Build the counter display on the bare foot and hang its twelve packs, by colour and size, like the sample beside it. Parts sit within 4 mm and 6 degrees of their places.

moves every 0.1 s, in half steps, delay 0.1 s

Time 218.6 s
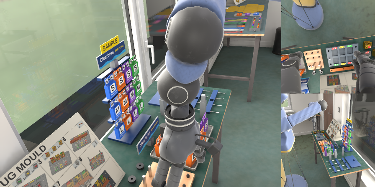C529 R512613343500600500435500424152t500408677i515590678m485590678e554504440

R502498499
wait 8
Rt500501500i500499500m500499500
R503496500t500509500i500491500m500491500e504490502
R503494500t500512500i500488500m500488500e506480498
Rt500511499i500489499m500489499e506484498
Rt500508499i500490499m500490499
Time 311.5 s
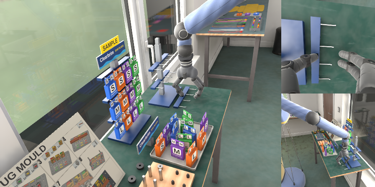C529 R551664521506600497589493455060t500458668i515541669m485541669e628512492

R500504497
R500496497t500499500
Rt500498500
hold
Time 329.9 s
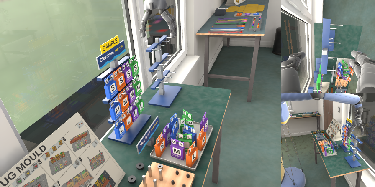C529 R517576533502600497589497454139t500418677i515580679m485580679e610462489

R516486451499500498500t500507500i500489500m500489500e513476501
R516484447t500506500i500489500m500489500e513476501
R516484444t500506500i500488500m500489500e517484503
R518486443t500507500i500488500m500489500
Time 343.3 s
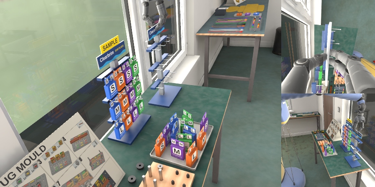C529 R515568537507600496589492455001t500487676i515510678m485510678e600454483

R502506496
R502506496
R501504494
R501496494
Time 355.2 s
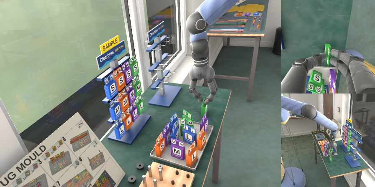C529 R562648483508600495588490454012t500483676i515517678m485517678e640495497

R500494497t500497500i500502500m500502500
R503476498500502503500t500489500i500511500m500511500
R506454495497506507500t500481500i500519500m500519500
R519458492496516518500t500476500i500522500m500522500e579478510
R529480486494528529500t500482500i500518500m500518500e619490508
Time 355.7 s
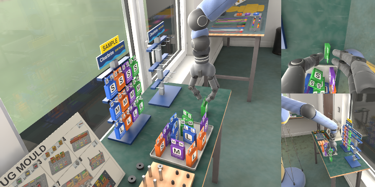C529 R562643483506600494588492453031t500472676i515526678m485526678e645493498

R535494484490534537500i500511500m500511500
R536500481488538541500
R536502481489540543500
R536506481488540545500
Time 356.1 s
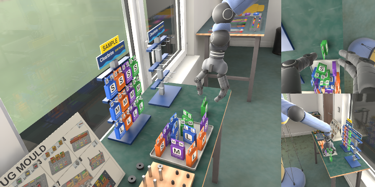C529 R568641480480597489574508433066t500455676i515544678m485543678e674493499

R533510481490540547500
R533516484490540547500
R528522485488540545500
R523526488488540545500e556534475
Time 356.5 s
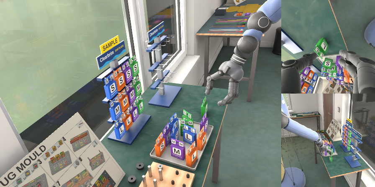C529 R575644477448585493546521414067t500454676i515544678m485544678e702499492

R519528492490538544500
R514530492492538543500
R510532493490538541500
R502532496490538541500
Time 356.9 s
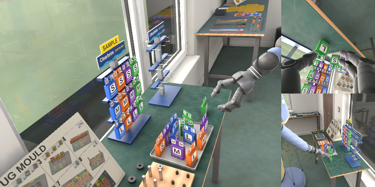C529 R578649475424565506512523403067t500454676i515544678m485544678e710508488

R496534498493538542500
R492536499493538542500
R489536498492540543500e444632464
R487532499492538540500
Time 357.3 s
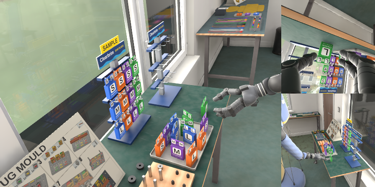C529 R577656476413542524480514403067t500454676i515544678m485544678e704529484

R490530497494534536500
R495520496497524527500
R499508496499512513500
hold
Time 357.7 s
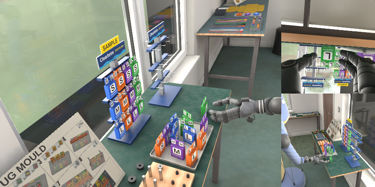C529 R575662477412522542457501410067t500454676i515544678m485544678e695551475

R500500497
hold
hold
hold
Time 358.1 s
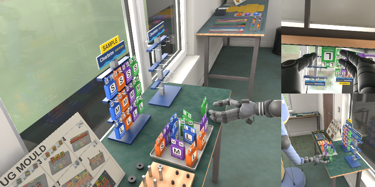C529 R574662477413521544455500411067t500454676i515544678m485544678e694553474

R482500506500496500500
R465502516500494500500
R457500519500496500500e474498509
R462498515500498500500
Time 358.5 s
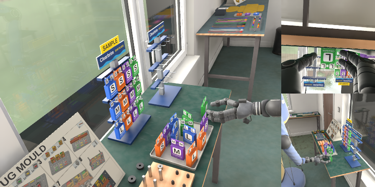C529 R570663479412521542457500410067t500454676i515544678m485544678e692553475

R479496508
R496496501
hold
Rt500504500i500496500m500496500
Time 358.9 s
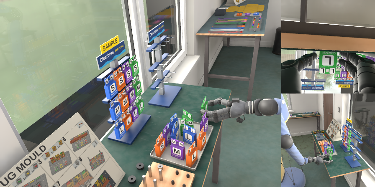C529 R565663481411521541458500409067t500454676i515544678m485544678e689553476

Rt500505500i500495500m500495500
Rt500505500i500495500m500495500
Rt500505500i500495500m500495500
Rt500505500i500495500m500495500
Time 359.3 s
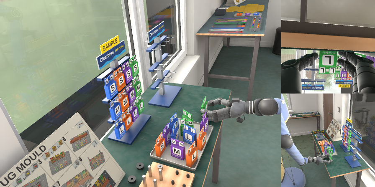C529 R565663481411521541458500409059t500458676i515540678m485540678e689553476

Rt500505500i500495500m500495500
Rt500505500i500495500m500495500
Rt500501500i500499500m500499500
Rt500504499i500497499m500497499
Rt500507498i500495498m500495498
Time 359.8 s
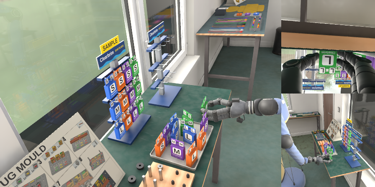C529 R565663481411521541458500409051t500462677i515536678m485536679e689553476

R500494500t500508498i500494499m500494499
R496480518498500497500t500509498i500494499m500494499
R491466539497500492500
R482468564496500488500
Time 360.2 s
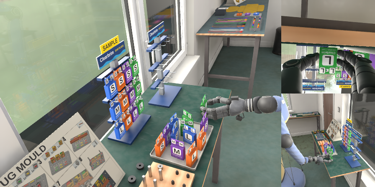C529 R565660485412522541458500409049t500464676i515535678m485535678e690551477

R479476587494500485500e505436534
R476480596491500484500e500434534
R477480598492502481500e499438530
R476480596492502481500e499442526
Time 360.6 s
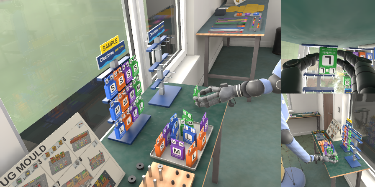C529 R560656504415533540457500410049t500464676i515535678m485535678e691538483

R476478596492500481500e495446524
R475480595492500481500e490454520
R477478598492502481500e484458519
R476480596492502481500e476462518
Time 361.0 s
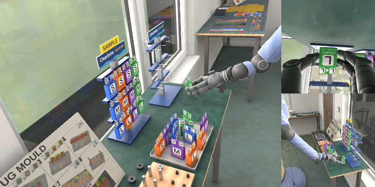C529 R554653525420546539456500410049t500464676i515535678m485535678e690527488

R476480594492502481500
R479482580493502483500
R485484561495502486500
R493488532
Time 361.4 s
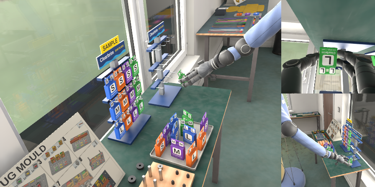C529 R549651545427557537455501411049t500464676i515535678m485535678e685520492

R499492508
hold
hold
hold
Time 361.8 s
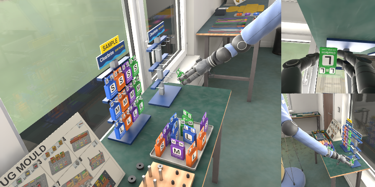C529 R549650548428559537455501411049t500464676i515535678m485535678e684519492

hold
hold
R486502501504496512500
R474506504508492524500
R474510504510494527500
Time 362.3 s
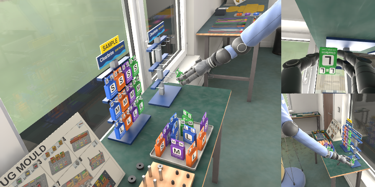C529 R547651548424554536457500410049t500464676i515535678m485535678e683521492

R479510508512498523500
R480510507512500521500
R480506507511500519500e460556482
R479504505509500516500
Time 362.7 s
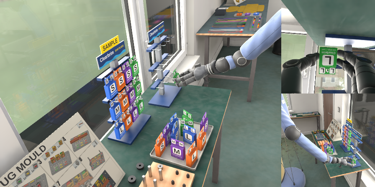C529 R541653550416538538459500409049t500464676i515535678m485535678e677533488

R480500507508500514500
R483500507507500513500
R485500506507502513500
R490496503
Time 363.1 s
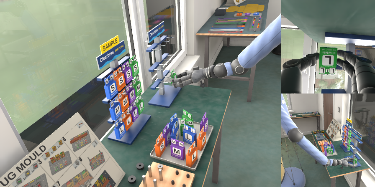C529 R537654553412528539459500409049t500464676i515535678m485535678e671541485

hold
R502494499501500502500
hold
hold
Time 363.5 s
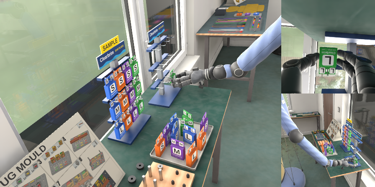C529 R536654553412525540459500409049t500464676i515535678m485535678e669544484

hold
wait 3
R499494498
hold
R500494497
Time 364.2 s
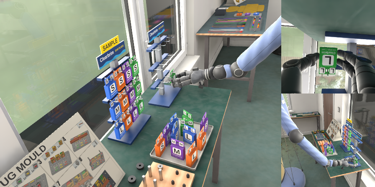C529 R536654553412525540459500409049t500464676i515535678m485535678e669544484

hold
hold
R499498498501500502500
R498500497
R499500496501500502500
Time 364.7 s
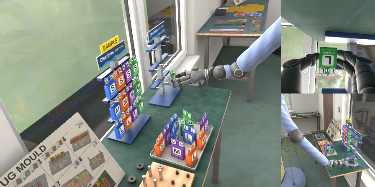C529 R536654553412524540459500409049t500464676i515535678m485535678e669545483

Rt500506499i500495499m500495499
Rt500502500i500498500m500498500
Rt500499500i500501500m500501500
Rt500498500i500502500m500502500
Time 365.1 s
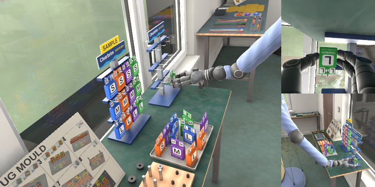C529 R536654553411524540459500409052t500462677i515536678m485536678e668546483

Rt500497500i500504500m500504500
Rt500496500i500504500m500504500
hold
Rm500502500
R506496495t500504500i500496500m500496500
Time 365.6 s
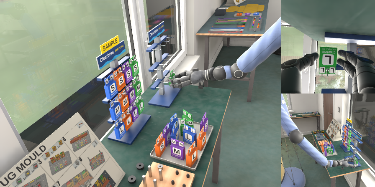C529 R536654553411524540459500409059t500458677i515540678m485540678e668546483

R533496481t500503500i500498500m500497500
R555494463502498499500t500503500i500497500m500497500
R542482438503488488500t500509500i500490500m500490500
R507468418505476476500t500512500i500488500m500488500e531424532
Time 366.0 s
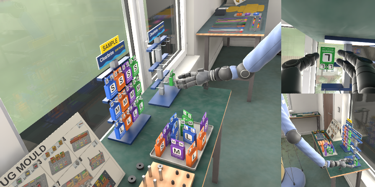C529 R544654548411525539460501408053t500461677i515537678m485537678e674544484

R480458408507468468500t500512500i500488500m500488500
R467458403507464463500t500512500i500488500m500488500
R463458401509464461500t500502500i500499500m500498500
R465458400509462461500t500505499i500496499m500496499
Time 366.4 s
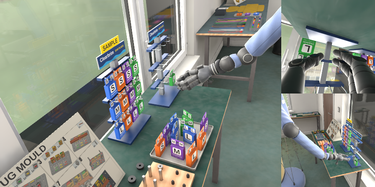C529 R540647527413544522483514402023t500477677i515523678m485522678e681525491

R465460400508462460500t500505500i500495500m500495500e476422525
R462462397508462460500t500504499i500497499m500497499e456422524
R461466398508462460500t500502500i500498500m500498500
R459468396507462458500t500501500i500499500m500499500
